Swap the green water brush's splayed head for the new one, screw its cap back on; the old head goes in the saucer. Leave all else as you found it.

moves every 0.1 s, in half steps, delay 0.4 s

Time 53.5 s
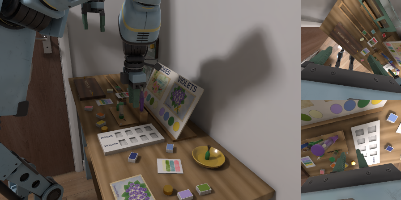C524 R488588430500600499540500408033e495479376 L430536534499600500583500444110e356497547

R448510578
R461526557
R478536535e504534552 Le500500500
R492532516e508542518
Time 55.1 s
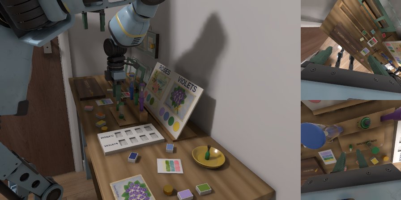C524 R468597462500600500540500408033e500487417 L430535534500600500583500444110e356496547

R500522500
R500514500
hold
R500502500
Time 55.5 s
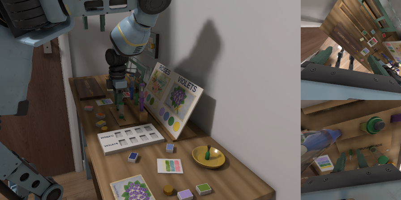C524 R469607462500600500540500408033e501493421 L430535534500600500583500444110e356496547

R500500500500500500467
hold
hold
hold
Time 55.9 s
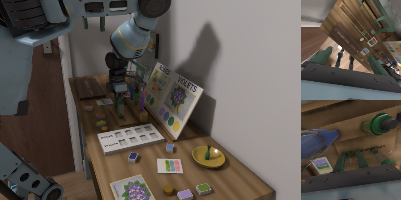C524 R469610462500600500540500408033e501496423 L430535534500600500583500444110e356496547

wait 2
R500488500
R500472500
R500448500
R500426500
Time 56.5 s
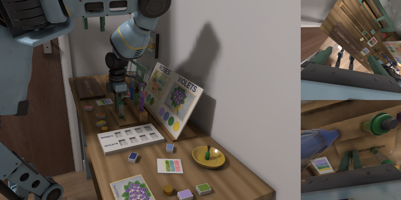C524 R469610462500600500540500408013e501496423 L430535534500600500583500444110e356496547

R499410498500492500500
R499406498498480501500
R502418499497450499500
R506430500499420498500e491466463
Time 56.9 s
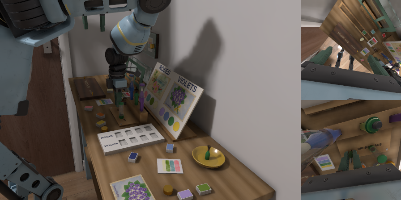C524 R469603462500600500540500408013e501491420 L430535534500600500583500444110e356496547

R514442498500408500500
R526448494498408501500
R534454494498410501500
R543470493500412500500
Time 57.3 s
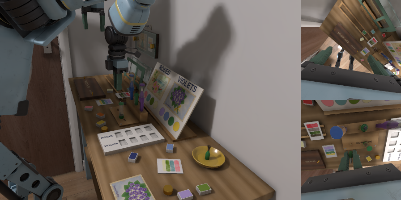C524 R469584462500600500557500418013e499478411 L430535534500600500583500444110e356496547

R551482492500412500500
R553494491499410498500
R551508492499406498500
R541520494500406500500
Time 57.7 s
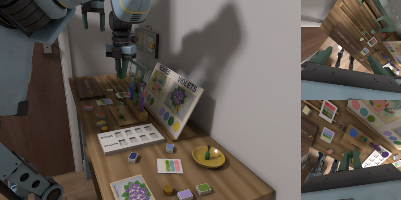C524 R474572461500600500596500473013e498475401 L430535534500600500583500444110e356497547

R527532497500408500500
R514536498501426497500
R506532500501460497500
R500522500
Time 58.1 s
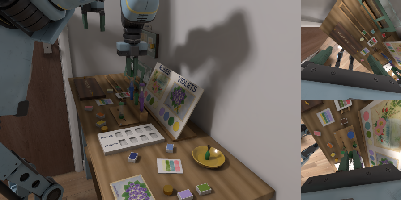C524 R485570460500600500592500540013e499478393 L430535534500600500583500444110e356497547

hold
hold
R500500500
hold
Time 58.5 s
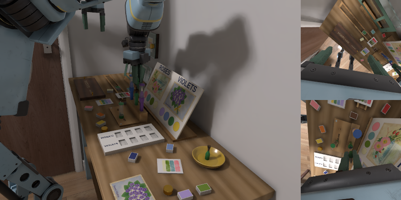C524 R489577459500600500560500580013e500482394 L430535534500600500583500444110e356497547

hold
R500502500
R498506501
R498510501
R498512501
R500512500
R500510500
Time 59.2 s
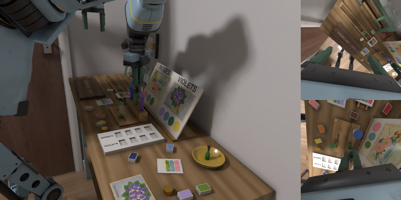C524 R489578459500600500559500580013e500482394 L430535534500600500583500444110e356497547

R498510501
R500512500
R500512500
R500510500
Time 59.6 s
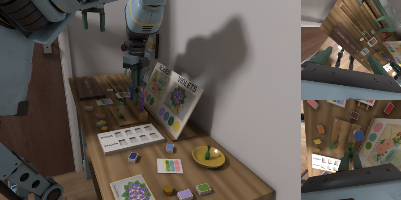C524 R489581459500600500559500580013e500483396 L430535534500600500583500444110e356497547

R500510500
R500512500
R500512500
R500510500
